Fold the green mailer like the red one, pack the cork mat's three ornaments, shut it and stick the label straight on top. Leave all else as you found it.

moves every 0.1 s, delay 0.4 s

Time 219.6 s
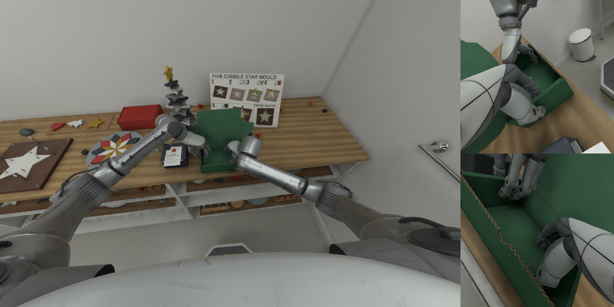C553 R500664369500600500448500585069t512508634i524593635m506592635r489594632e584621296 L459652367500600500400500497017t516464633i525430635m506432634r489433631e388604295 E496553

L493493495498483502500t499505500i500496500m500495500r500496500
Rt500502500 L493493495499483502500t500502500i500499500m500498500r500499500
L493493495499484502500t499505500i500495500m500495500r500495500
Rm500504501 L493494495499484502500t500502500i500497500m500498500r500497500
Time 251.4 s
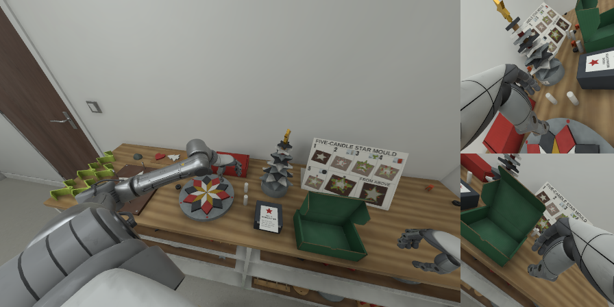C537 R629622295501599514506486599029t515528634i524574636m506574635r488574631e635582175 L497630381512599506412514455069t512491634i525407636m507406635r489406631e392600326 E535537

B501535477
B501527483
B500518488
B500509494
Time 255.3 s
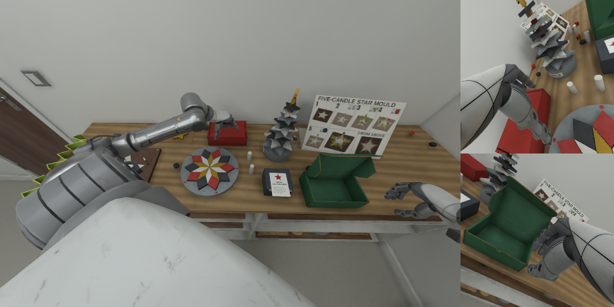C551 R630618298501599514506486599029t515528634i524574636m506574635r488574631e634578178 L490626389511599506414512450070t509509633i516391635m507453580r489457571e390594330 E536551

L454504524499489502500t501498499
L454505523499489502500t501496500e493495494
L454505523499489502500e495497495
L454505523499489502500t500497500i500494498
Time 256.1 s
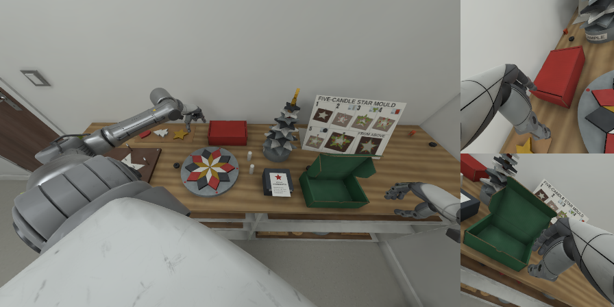C551 R630617298501599514506486599029t515528634i524574636m506574635r488574631e635578178 L450631411506600503435506424059t510501634i516399637m507453580r489456571e378586321 E536551

L454505524499489503500i500506499
L464503518500491502500i500506499
L483500508t500497500i500498499
Lt500488500i500509501m500500498r500500498
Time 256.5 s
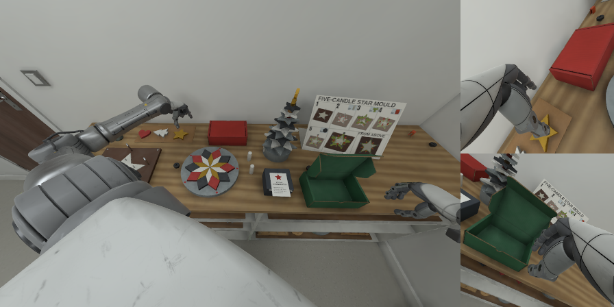C551 R630617298501599514506486599029t515528634i524574636m506574635r488574631e635578178 L431633421503600501448502414056t511496634i516396637m506453580r489457571e376583321 E536551

Lt500501500i500501500m501500500r500500499
L501499498500500501500i500503500m500500501r500500501
Lt499506500m500500501r500500501
hold
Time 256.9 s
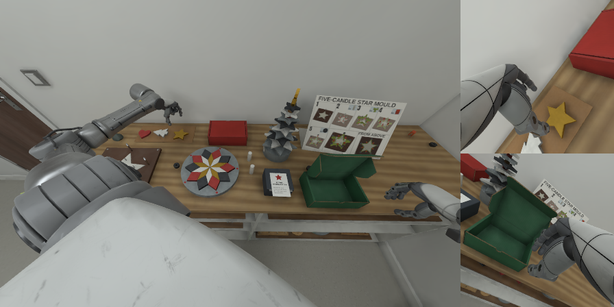C551 R630617298501599514506486599029t515528634i524574636m506574635r488574631e635578177 L419635428501600500457500410050t512492634i516400636m507453580r489457571e377581322 E536551

hold
hold
L501497498
hold
L501498499
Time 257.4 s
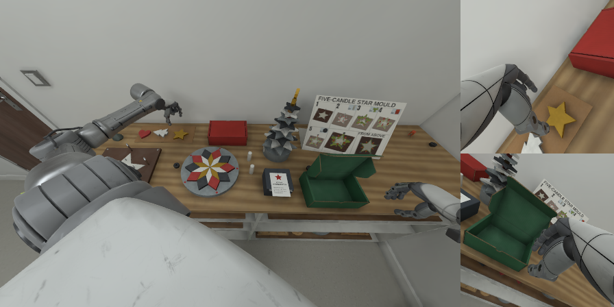C551 R630617298501599514506486599029t515528634i524574636m506574635r488574631e635578177 L419635428500600500457500410049t511493634i516404636m507453580r489457571e377581323 E536551

hold
hold
L502517497
L504535497
L504542497
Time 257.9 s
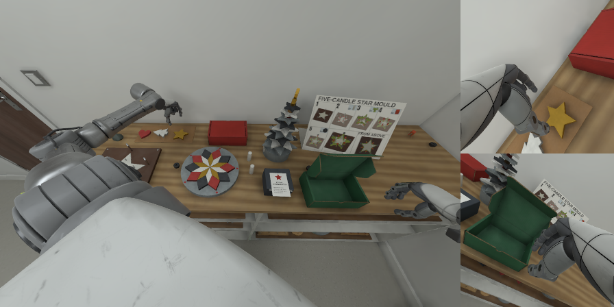C551 R630617298501599514506486599029t515528634i524574636m506574635r488574631e635578178 L419635428500600500457500410048t511493634i516404636m507453580r489457571e377581323 E536551

L504538497
L503533497
L501527498
L500524498
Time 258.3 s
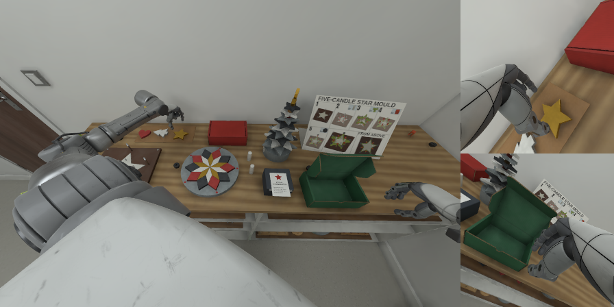C551 R630617298501599514506486599029t515528634i524574636m506574635r488574631e635578178 L420642427500600500457500410048t511493634i516404636m507453580r489457571e379585322 E536551

L500522499
L500514499
hold
hold
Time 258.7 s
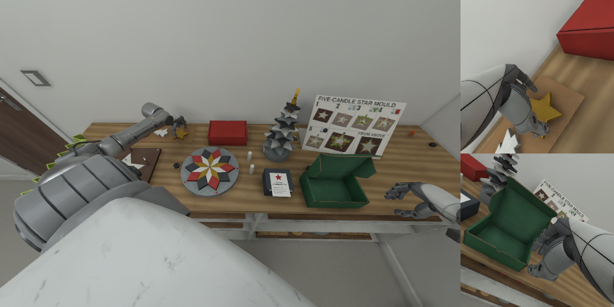C551 R630617298501599514506486599029t515528634i524574636m506574635r488574631e635578178 L421659427500600500457500410048t511493634i516404636m507453580r489457571e383593322 E536551

Lt500499500
Lt501496500i500503499
hold
Lt501496500i500504500
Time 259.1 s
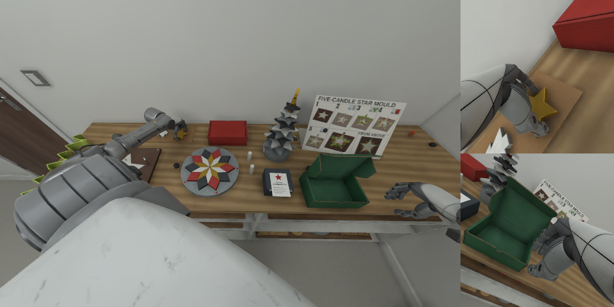C551 R630617298501599514506486599029t515528634i524574636m506574635r488574631e635578178 L421664427500600500457500410048t511493634i516405636m507453580r489457571e385596322 E536551

Lt501496500i500506500
Li500506500
Lt501497500i500505500
Lt501497500i500505500
Li500505500
Li500505500
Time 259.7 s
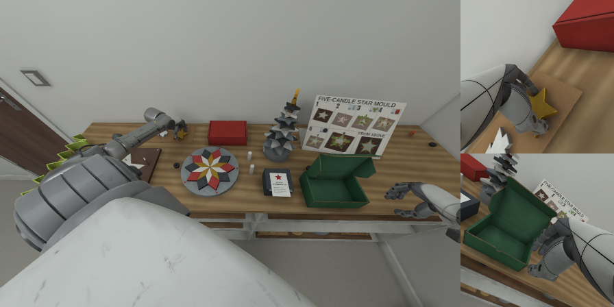C551 R630617298501599514506486599029t515528634i524574636m506574635r488574631e635578178 L421664427500600500457500410041t512488634i516409635m507453580r489457571e385596322 E536551

Lt500498500i500505500
hold
Lt501497500i500505500
Lt500496500
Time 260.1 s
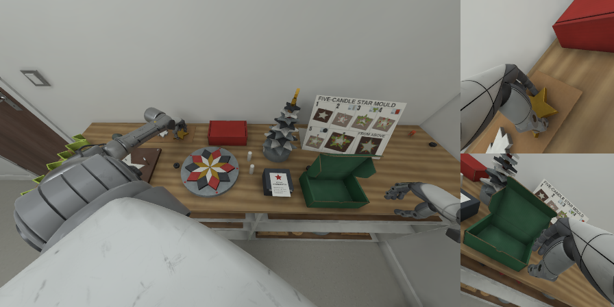C551 R630617298501599514506486599029t515528634i524574636m506574635r488574631e635578178 L421664427500600500457500410034t513485634i516416635m507453580r489457571e385596322 E536551

Lt501485498i502515497m500500497r500500497
Lt502474495i503525493
Lt502472494i503527492m500500496r500500497
Lt502471493i503528492m500500497r500500497
Lt502471493m500500497r500500497
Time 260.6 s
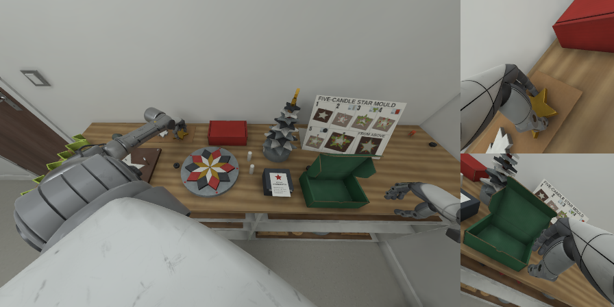C551 R630617298501599514506486599029t515528634i524574636m506574635r488574631e635578178 L421664427500600500457500410032t513484634i516419636m507453580r489457571e385596322 E536551

Lt502471493m500500497r500500497
Lt502471493m500500497r500499497
L500496499t502471493i504528492m500500497r500499497
L500483499t502471493m500500497r500499497
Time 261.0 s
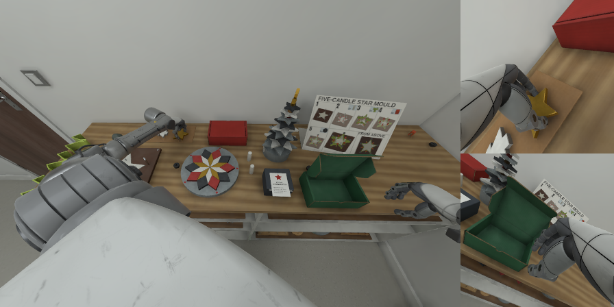C551 R630617298501599514506486599029t515528634i524574636m506574635r488574631e635578178 L421664427500600500457500410029t513482634i516421635m507453576r489457567e385596322 E536551

L500467499t502471493m500500497
L502459497t502471493m500499497r500499498
L507459493t502471493
L518466485501500499500t502471493r500498499
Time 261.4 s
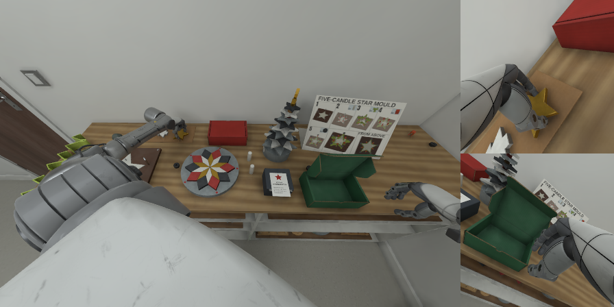C551 R630617298501599514506486599029t515528634i524574636m506574635r488574631e635578178 L421663427500600500457500410029t513482634i517421635m507453572r489456563e385596322 E536551

L529474477t502471493
L537486470501501499500t502471493
L542493468502501499500t502471493
L543497466t502471493
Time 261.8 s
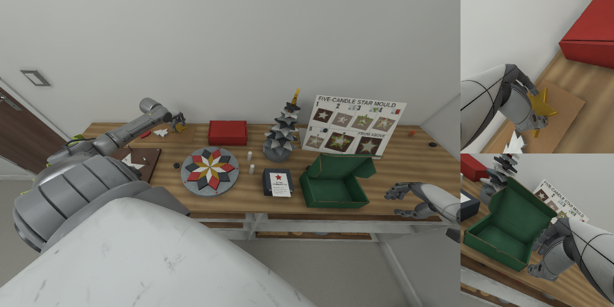C551 R630617298501599514506486599029t515528634i524574636m506574635r488574631e635578177 L422649426500600500457500410029t513481634i518421635m507452568r489455561e380589321 E536551

L543497466501501499500t502471493
L543498467501502499500t502471493
L543498467501502498500t502471493
L543498467501501498500t502471493
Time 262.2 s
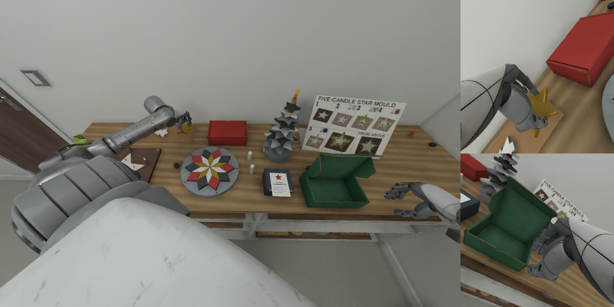C551 R630617298501599514506486599029t515528634i524574636m506574635r488574631e635578178 L434642416501600502457502410029t513481634i518421635m507452568r489453560e378592316 E536551

L542497467502501499500t502471493
L542497467502501499500t502471493
L543498466t502471493
L543498467501501499500t503471493
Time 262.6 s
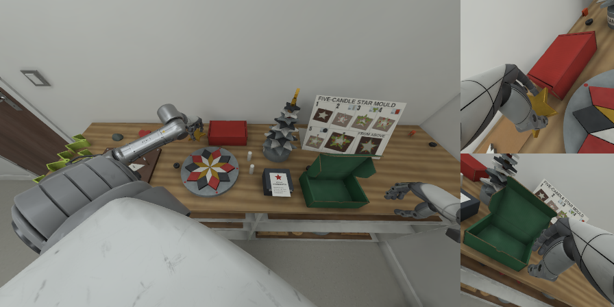C551 R630617298501599514506486599029t515528634i524574636m506574635r488574631e635578178 L455641401502600505455505411029t513481634i518421635m507452568r489453560e382601312 E536551

L542498467501501499500t503471493
L542497467501501499500t503471493
L542497467501501499500t503471493
L542498467501501498500t503471493
